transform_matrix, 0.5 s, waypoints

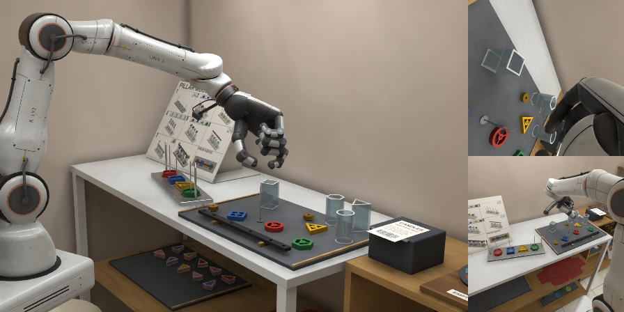R 462 -416 953, -54 -48 -69, 78 -59 -21, 15, tips 24 41 155, 25 92 157, 9 62 106, -14 57 94, -31 56 85. Base. Camera -880 -1125 1350, 84 49 -24, 51 -86 0
matrix: 0.305 0.781 -0.545 0.462 0.650 -0.589 -0.480 -0.416 -0.696 -0.208 -0.687 0.953; gripper: 0.015; thumb: 0.024 0.041 0.155; index: 0.025 0.092 0.157; middle: 0.009 0.062 0.106; ring: -0.014 0.057 0.094; little: -0.031 0.056 0.085
base: 0.000 0.000 0.000

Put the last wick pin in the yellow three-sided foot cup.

matrix: 0.607 0.763 -0.222 0.462 0.759 -0.640 -0.122 -0.416 -0.235 -0.095 -0.967 0.932; middle: 0.009 0.062 0.105; little: -0.030 0.055 0.084
